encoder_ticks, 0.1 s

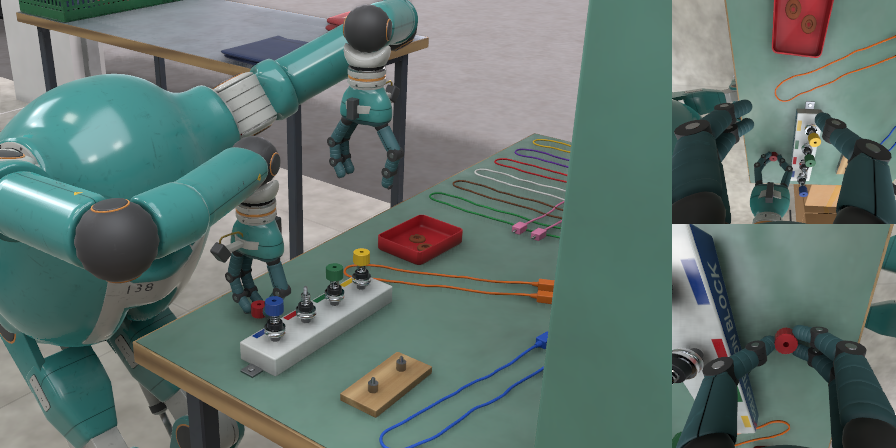R joints 124 38 -75 121 96 -88 -71, 343 27 24, 0 0 -100, -100 -2 0, 16, tips 0 -16 145, 12 17 146, -12 16 146. L joints 151 99 -88 131 -57 98 66, 358 258 175, 1 0 -100, 100 2 1, 69, tips 0 44 145, 12 -43 147, -12 -42 147. Torso joints 325. Base. Camera 1192 -771 704, -60 68 -42, 75 66 0
3458,2478,1193,3427,3141,1047,1245,16,0,-16,145,12,17,146,-12,16,146,3767,3171,1049,3534,1394,3160,2794,69,0,44,145,12,-43,147,-12,-42,147,325,0,0,2048

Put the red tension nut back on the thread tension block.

3480,2485,1224,3419,3180,1025,1194,1,0,-8,142,12,9,144,-12,10,144,3767,3171,1049,3534,1394,3160,2794,69,0,44,146,12,-43,147,-12,-43,147,325,0,0,2048
